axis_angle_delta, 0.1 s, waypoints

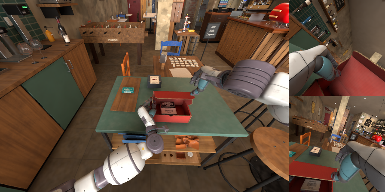R 690 -111 1072, 27 25 -93, 96 -3 28, 46, tips 21 25 153, 30 91 155, 6 91 154. L 690 97 917, 99 -14 -5, -15 -94 -29, 0, tips 23 -46 153, 26 -67 156, 9 -56 79. Head 15 42. Camera 214 21 1404, 71 19 -68, 25 -97 0

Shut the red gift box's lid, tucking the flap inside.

right position: 0.1 2.1 0.6; rotation: -0.79 0.28 0.55 5.0; gripper: 4.6; thumb: 0.0 0.0 0.0; index: 0.0 0.0 0.0; middle: 0.0 -0.1 0.0
left position: 0.1 0.0 -0.3; rotation: 0.48 0.41 -0.78 0.5; thumb: -0.6 -1.1 -0.4; index: 0.2 1.6 -0.6; middle: 0.0 0.1 0.1
